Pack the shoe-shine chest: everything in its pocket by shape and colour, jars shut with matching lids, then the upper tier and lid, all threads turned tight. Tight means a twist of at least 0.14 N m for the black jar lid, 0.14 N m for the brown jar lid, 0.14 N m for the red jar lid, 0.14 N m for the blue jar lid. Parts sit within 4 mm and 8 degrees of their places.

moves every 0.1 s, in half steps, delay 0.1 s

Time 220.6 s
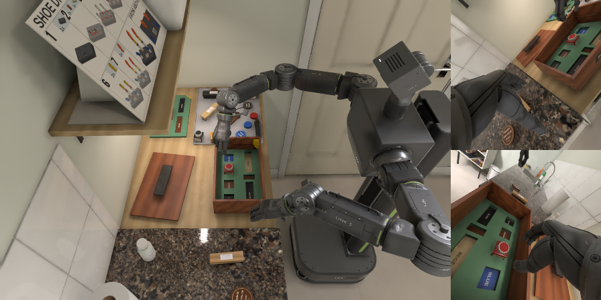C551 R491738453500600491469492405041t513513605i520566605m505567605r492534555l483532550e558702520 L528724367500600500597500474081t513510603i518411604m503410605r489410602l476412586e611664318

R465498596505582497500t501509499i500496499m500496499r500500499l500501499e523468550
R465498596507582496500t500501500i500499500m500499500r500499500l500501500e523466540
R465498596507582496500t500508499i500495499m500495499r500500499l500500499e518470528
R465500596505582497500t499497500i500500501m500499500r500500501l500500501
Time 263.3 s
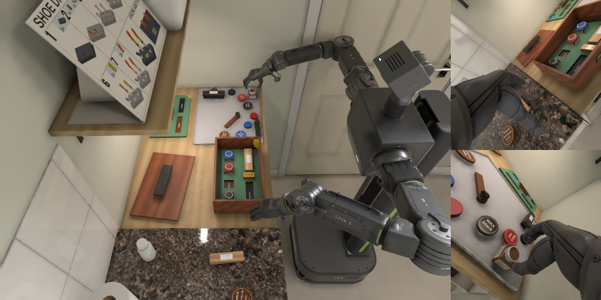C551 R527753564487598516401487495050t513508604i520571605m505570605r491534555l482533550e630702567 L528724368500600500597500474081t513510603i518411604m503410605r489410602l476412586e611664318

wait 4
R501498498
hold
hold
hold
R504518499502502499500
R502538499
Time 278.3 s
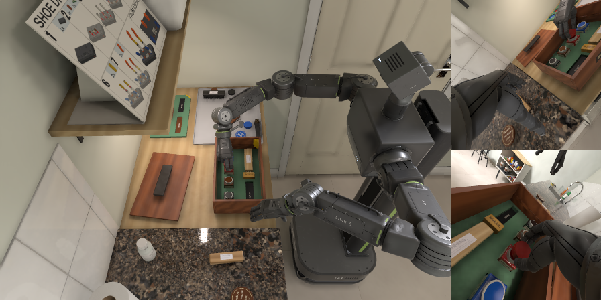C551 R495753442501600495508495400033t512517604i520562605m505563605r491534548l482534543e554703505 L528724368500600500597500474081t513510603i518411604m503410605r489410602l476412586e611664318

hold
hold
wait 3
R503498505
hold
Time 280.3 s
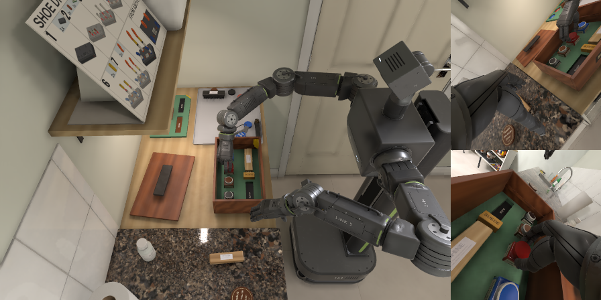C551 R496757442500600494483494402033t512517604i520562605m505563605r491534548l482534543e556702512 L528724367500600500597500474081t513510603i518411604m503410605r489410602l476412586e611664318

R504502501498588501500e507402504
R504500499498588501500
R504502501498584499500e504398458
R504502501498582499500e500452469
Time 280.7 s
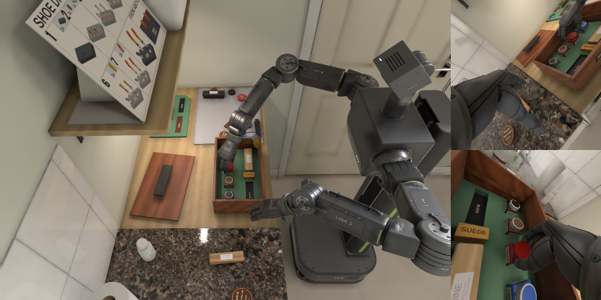C551 R496757442496600496438494422033t512517604i520562605m505563605r491534548l482534543e557687515 L529724368500600500597500474081t513510603i518411604m503410605r489410602l476412586e611664318

R504502501498582501500
R501500502499586502500
R501500502499588502500t505516496r500501499l500501500
R501500502499590502500
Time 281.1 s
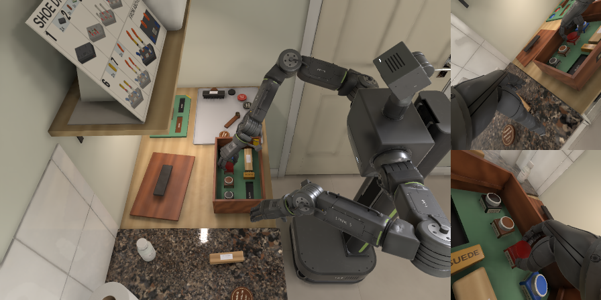C551 R496757442495600497409494458033t511518604i520563605m505564605r491534548l482534543e557681510 L528724367500600500597500474081t513510603i518411604m503410605r489410602l476412586e611664318

R500500500501592502500
R500500500501590502500
R500500500500580500500
R502500501500564500500t501517496r500501500
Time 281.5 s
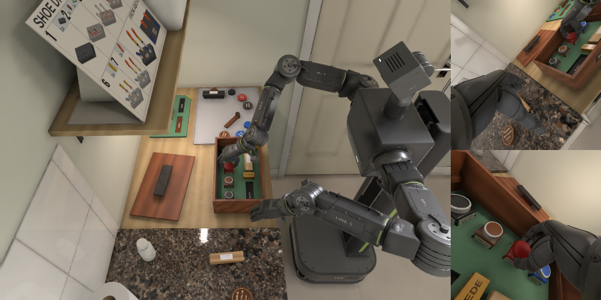C551 R496757442493600500401493508033t514517604i520563605m505563605r491535547l482534543e555683502 L528724367500600500597500474081t513510603i518411604m503410605r489410602l476412586e611664318

R502500501500542500500
hold
hold
hold
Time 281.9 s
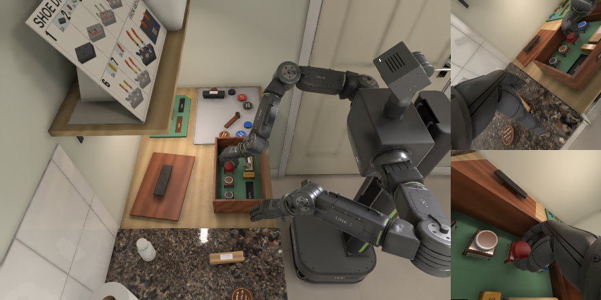C551 R495757442493600502407493536033t513517604i520562605m505563605r492536547l482535543e554685496 L528724367500600500597500474081t513510603i518411604m503410605r489410602l476412586e611664318

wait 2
R503498503t501515497i499492499m500493498
Rt500506499i500497499m500497499
R503496503502500501500t500499500i500501500m500501500
R503494503502498501500t500499500i500501500m500501500
R505486503503486503500t500498500i500502500m500502500
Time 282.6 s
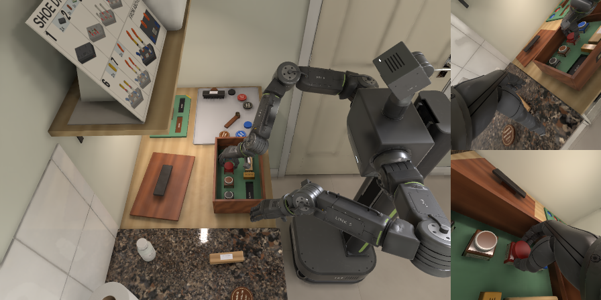C551 R496757442493600502407493537036t513515604i520564605m505564605r492536547l482535543e554685495 L528724367500600500597500474081t513510603i518411604m503410605r489410602l476412586e611664318

R505476503502470506500t500498500i500502500m500502500
R503472503502448506500t500495500i500505500m500504500
R503474503499430504500i500503500r500500503l500499503e512480561
R503484503499420502500e516484568
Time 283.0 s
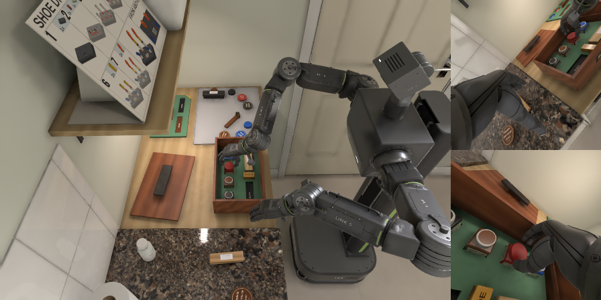C551 R496753442490600502402490518043t513512604i520567605m505567605r492536547l482534543e554682499 L528724367500600500597500474081t513510603i518411604m503410605r489410602l476412586e611664318

R503492503498414501500i500501500r500499503l501498503
R503502503500412500500r500498505l500499504
R501510504500412500500
R501516504498412501500r500500503
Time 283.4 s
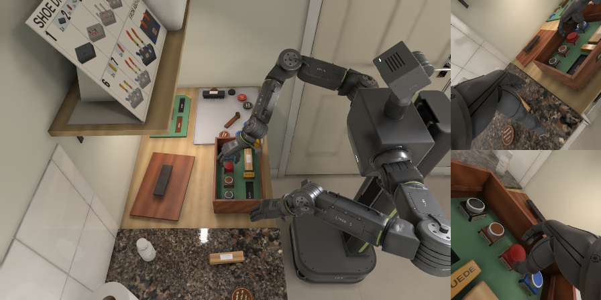C551 R496753443491600498405490470046t513510604i520569605m505568605r492534552l482532548e557681510 L528724367500600500597500474081t513510603i518411604m503410605r489410602l476412586e611664318

R501516504498412499500t499500500r500500502e503528528
R497514503501416498500l501500501
R494512502505420497500
R498510501505420497500
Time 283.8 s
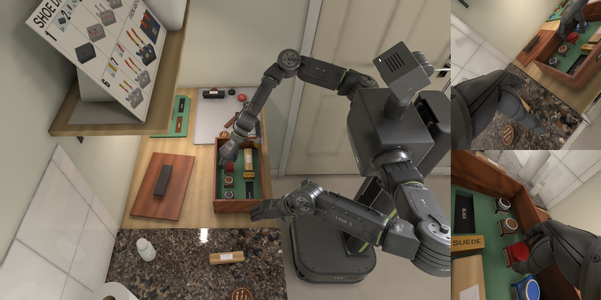C551 R496755443495600495431493428046t512510604i520569605m505568605r492534555l482533550e558684516 L528724367500600500597500474081t513510603i518411604m503410605r489410602l476412586e611664318

R501506502503416497500
R502500501499412498500
R504498501498410499500
R504498501496420501500e484542438
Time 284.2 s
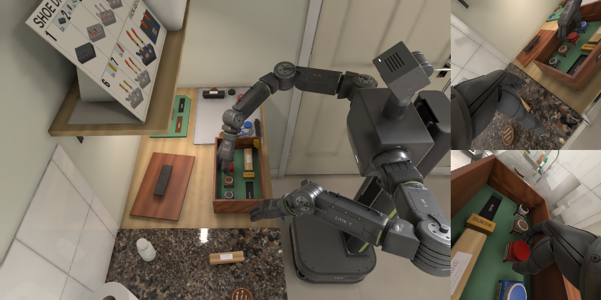C551 R495756443499600496471496404046t512510604i520569605m505568605r492534555l482533550e556699515 L528724367500600500597500474081t513510603i518411604m503410605r489410602l476412586e611664318

R504500501498434501500t500501500i500499500m500499500
R504500501499458502500t500505500i500495500m500495500
R502502501501478502500
R502502501t500505500i500495500m500495500
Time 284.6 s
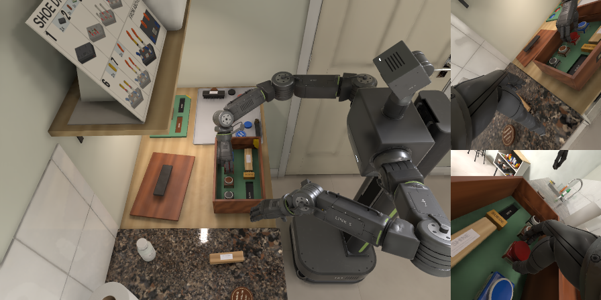C551 R496757443501600495507495400042t512512604i520566605m505566605r492534555l482533550e554705506 L528724367500600500597500474081t513510603i518411604m503410605r489410602l476412586e611664318

R502502501500498500500t500504500i500495500m500495500
Rt500501500m500499500
Rt501506499i499498499m500498499
R503500503500510500500t501515497i499495499m500495498r500500498l500500498
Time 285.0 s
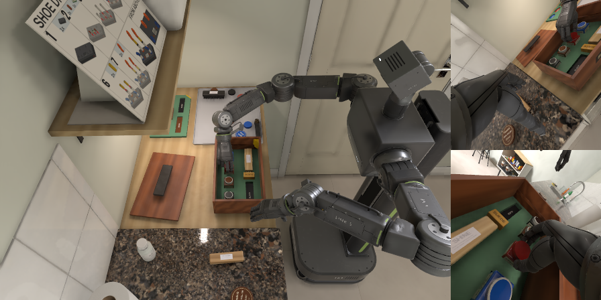C551 R495757442501600495509495401036t512514605i520563605m505563605r492534555l482533550e554705505 L528724367500600500597500474081t513510603i518411604m503410605r489410602l476412586e611664318

R503500503500524500500t502522495i499491498m500491497
R503498503500546500500r500500497l501500498
R503498503500566500500i499489498m500489497l501500498
R504498501500580500500r500500498e512452555
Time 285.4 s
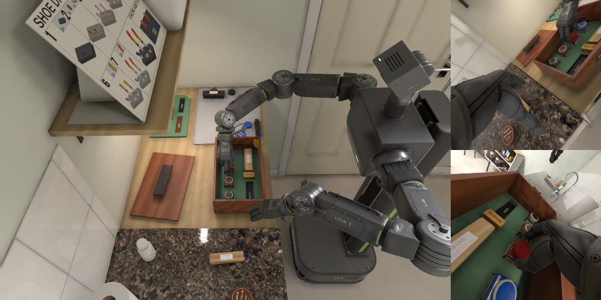C551 R495757443500600495492496400033t511517604i521563605m506563605r492534553l483533548e555705509 L528724367500600500597500474081t513510603i518411604m503410605r489410602l476412586e611664318

R504498501498586501500r500500498l500500498
R504498501498588501500r500500498l500500498
R506500500498588501500
R507500502498586501500t504520495r500500498l500501498e502416477
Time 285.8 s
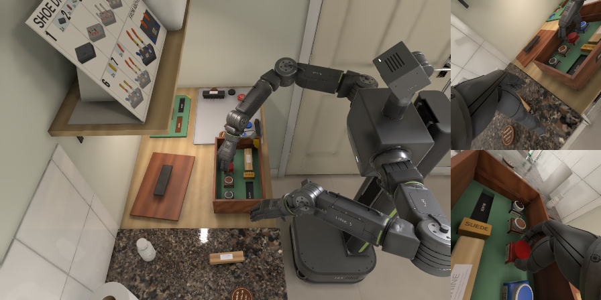C551 R495757443498600497446496416033t512516604i521562605m506562605r492534551l482533546e557695516 L528724367500600500597500474081t513510603i518411604m503410605r489410602l476412586e611664318

R507500502498586501500e498456478
R504500501498588501500
R502500501498590501500r500501498l500501499
R502500499499592502500
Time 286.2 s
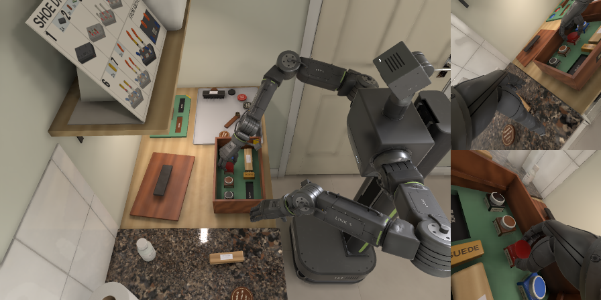C551 R496757443496600498413496452033t512517604i521562605m506562605r492534549l482534544e557684513 L528724367500600500597500474081t513510603i518411604m503410605r489410602l476412586e611664318

R502498499499592502500e486504448
R502498499501590502500
R502500499500590500500
R502500499500580500500r499501499l500501499e489508433
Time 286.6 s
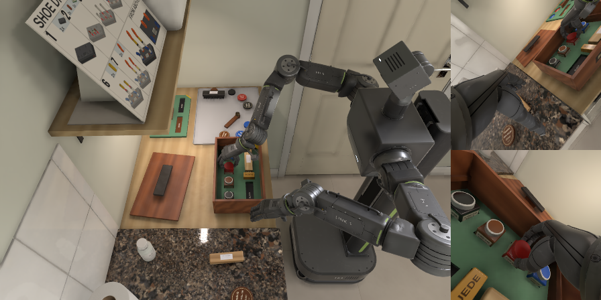C551 R496757443495600500400495501033t513517604i521562605m506562605r492535548l482534543e555684506 L528724367500600500597500474081t513510603i518411604m503410605r489410602l476412586e611664318

R504500501500566500500e492502436
R504500501500544500500
R502500501502524499500
hold
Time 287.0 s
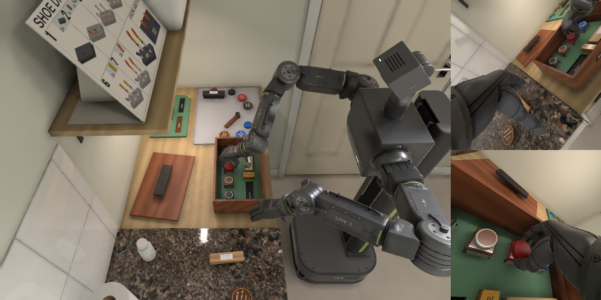C551 R496757443495600501406495535033t513517604i521562605m506562605r491536547l482535542e554685497 L528724367500600500597500474081t513510603i518411604m503410605r489410602l476412586e611664318

hold
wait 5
R502498499t502513498i499493499m499494499
R502496499501500502500t500503500i500498500m500498500
R502496499501500504500t500499500i500501500m500501500
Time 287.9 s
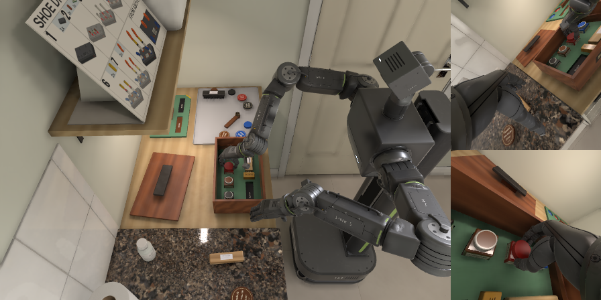C551 R496757443495600502407495537033t513516604i521562605m506562605r491536547l482535542e553685495 L528724367500600500597500474081t513510603i518411604m503410605r489410602l476412586e611664318

R502494501502498506500t500499500i500501500m501501500
R504486501502486508500t500499500i500502500m500502500
R505476503502470508500t500498500i500502500m500502500
R503472503502448506500t501495500i500505500m500505500r500500501l500500501e508490556
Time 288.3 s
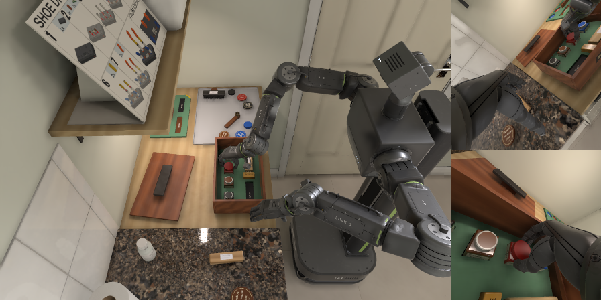C551 R495757442493600503407492535037t512514605i521564605m506564605r491536547l482535542e554684495 L528724367500600500597500474081t513510603i518411604m503410605r489410602l476412586e611664318

R503476505501430502500t500496500m500504500r501497503l500498504e511498574
R502484506498420501500i499503500r500498505l500499503e514500579
R502494506498414501500r500499503l501498505
R501502504498412501500r500500502l500500503
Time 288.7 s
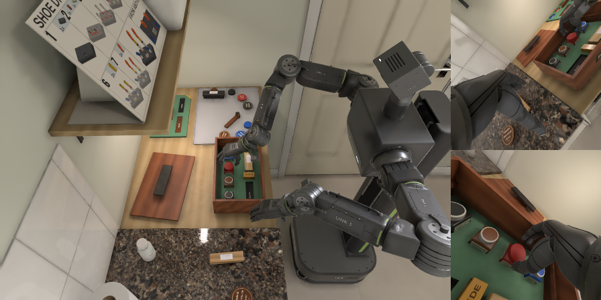C551 R496753442490600500400490501046t513510605i521569605m506568605r492533550l481534545e555683505 L528724367500600500597500474081t513510603i518411604m503410605r489410602l476412586e611664318

R503510503500412500500r500501503
R503516503500412500500r500501503l500500501e510502532
R501516504500412500500r500501503l501500501e506510521
R497514503501416498500r500500502e498546517
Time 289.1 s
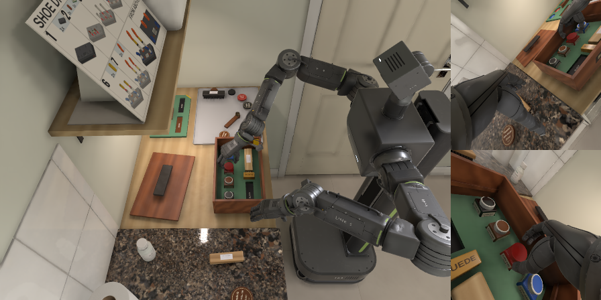C551 R496754442492600496413491452046t512510605i520569605m506568605r492534553l481534548e558683514 L528724367500600500597500474081t513510603i518411604m503410605r489410602l476412586e611664318

R494512502503420495500l500500501
R496508501505420495500
R501504502503416497500
R504500501500412500500
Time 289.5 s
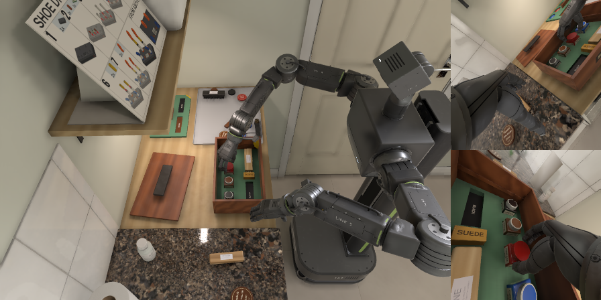C551 R495757442497600496443495418046t512510605i520569605m506568605r492534555l482533549e557693517 L528724367500600500597500474081t513510603i518411604m503410605r489410602l476412586e611664318

R504500501498410501500
R504500501496420501500
R504500501498434501500t500501500i500499500m500499500l501499501
R502500501498456501500t500505500i500495500m500495500
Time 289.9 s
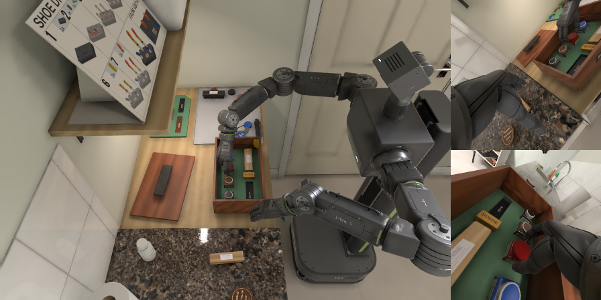C551 R495757443500600496489496401046t512510605i520569605m506568605r492534555l482533549e555705511 L528724367500600500597500474081t513510603i518411604m503410605r489410602l476412586e611664318

R502502501
Rt500505500i500495500m500495500
Rt500504500i500495500m500495500
R503500503t500504500m500499500
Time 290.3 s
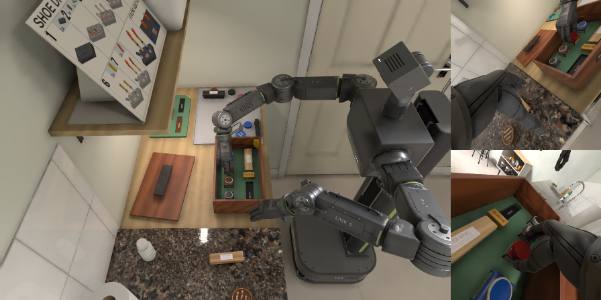C551 R495757442501600495509494401038t512514605i520564605m506564605r492534555l482532550e554707505 L528724367500600500597500474081t513510603i518411604m503410605r489410602l476412586e611664318

Rt500505499i500498499m500498499
R503500503500510500500t501513497i499495499m499495498r500500498l500500498e503492510
R502500501500524500500t502520495i499491498m499491497
R504500501500546500500t502520495i499490498m499490497r500500497l501500498
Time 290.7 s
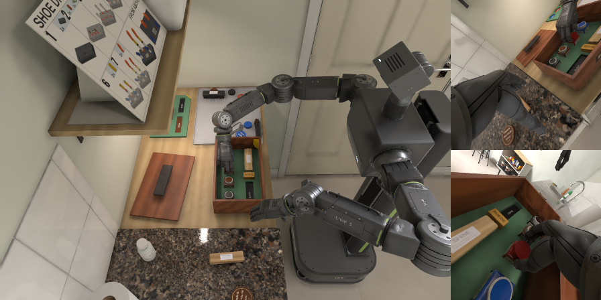C551 R495757442501600495507495400035t512515604i520563605m506563605r492534555l482532550e554707505 L528724367500600500597500474081t513510603i518411604m503410605r489410602l476412586e611664318

R504500501500566500500t502520495i499489498m500489497l501500498
R504500501500580500500r500500498e515456558
R502498501500586500500r500500498l500500498
R504500501498588501500r500500498l500500498
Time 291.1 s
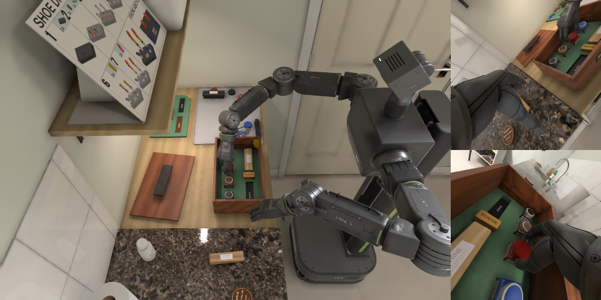C551 R495758442499600496475496403033t512516604i520562605m505562605r492534552l483533547e556702514 L528724367500600500597500474081t513510603i518411604m503410605r489410602l476412586e611664318

R504500501498588501500
R504500501498586501500t502521495m500491498r500500498l500501498e502412477
R504500501498586499500
R504500501498588501500
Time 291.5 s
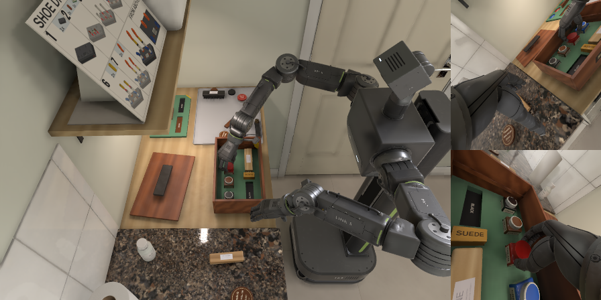C551 R495758442497600497431496427033t512517604i520562605m505562605r492534550l482533545e557688515 L528724367500600500597500474081t513510603i518411604m503410605r489410602l476412586e611664318

R502500501498590501500t503520495m500490497r500501498l500501499
R502498501499590502500
R502500499499590502500
R502500499501590502500
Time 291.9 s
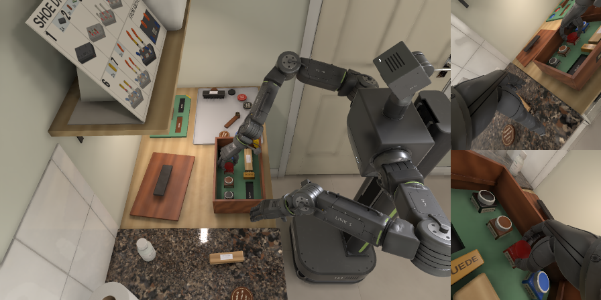C551 R496758442496600498405495469033t512517604i520562605m505562605r492535548l482534544e556683509 L528724367500600500597500474081t513510603i518411604m503410605r489410602l476412586e611664318

R502500499500590500500t503519495r500501499l500501499
R502500501500580500500
R502500501500566500500
R502500501500544500500
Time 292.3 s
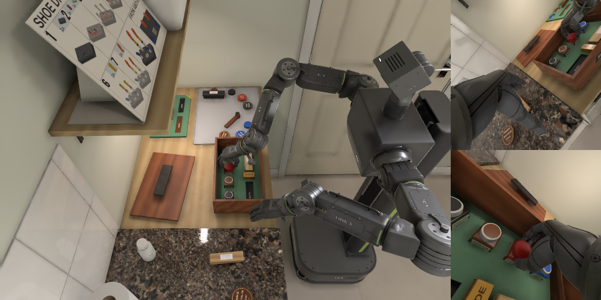C551 R495758442495600501402495519033t512517604i520562605m505562605r492535547l482535543e554685500 L528724367500600500597500474081t513510603i518411604m503410605r489410602l476412586e611664318

hold
R502498501500510500500
hold
hold
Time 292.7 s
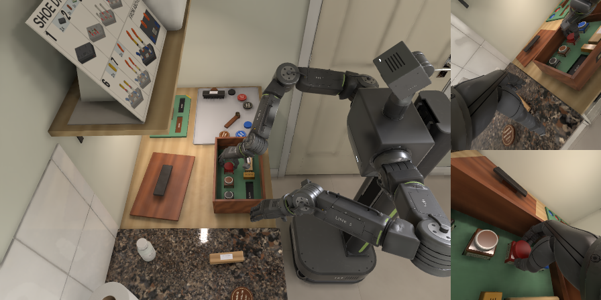C551 R495758442495600502407495537033t512517604i520562605m505562605r492536547l482535543e553686496 L528724367500600500597500474081t513510603i518411604m503410605r489410602l476412586e611664318

Rt502518496i498491498m500491497
R502496501501500502500t501508499i499496499m500496499
R502496501503500503500t500499500i500501500m500501500
R502494501503498505500t500499500
R504484501502486506500t500499500i500502500m500502500
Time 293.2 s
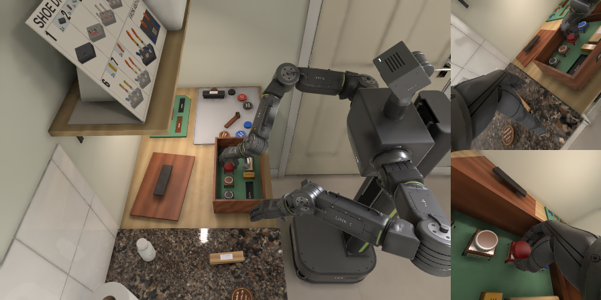C551 R495757442494600502407494537035t512515604i520563605m506562605r492536547l482535543e553686496 L528724367500600500597500474081t513510603i518411604m503410605r489410602l476412586e611664318

R505474503502470506500t500499500i500502500m500502500
R503472503502448506500t500497500i500504500m500504500
R503476503501430504500t500495500i500504500m500504500r500500503l500499503e511482559
R503484503499418502500t500496500r500499503e516484570
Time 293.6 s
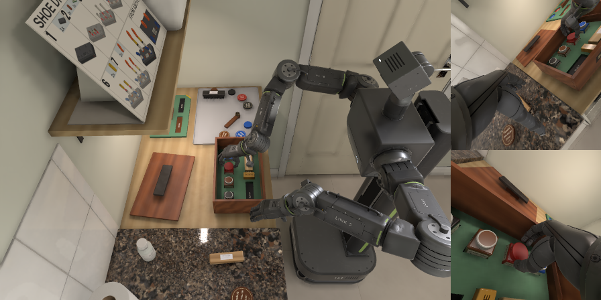C551 R496754442491600502403490523039t512513604i520565605m506565605r492536547l482535543e554684500 L528724367500600500597500474081t513510603i518411604m503410605r489410602l476412586e611664318

R503492503498414501500r500498506l501498505e515494566
R503502505498412501500r500500504l500500503e516498560
R502510506499412498500r500500503
R501514504499412498500r500500502l500500501
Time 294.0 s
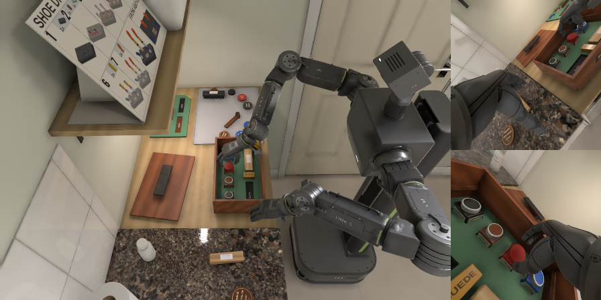C551 R496753442490599498403490476046t512510604i520568605m506568605r492534552l482533547e557682510 L528724367500600500597500474081t513510603i518411604m503410605r489410602l476412586e611664318

R501514504500416500500l500500501e503526526
R499514502500420500500r500499502l501499502e498554525
R496512501503422497500e495584520
R496510501505420495500e491600504
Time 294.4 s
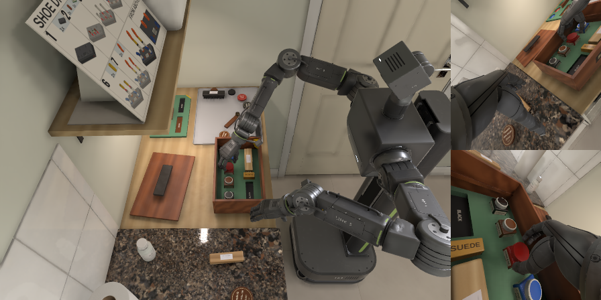C551 R496756442494600495426492433046t512510604i520568605m506568605r492534554l482534549e558685516 L528724367500600500597500474081t513510603i518411604m503410605r489410602l476412586e611664318

R501506502503414495500e491598490
R502502501499412498500
R504500501498410501500
R504498501496418501500
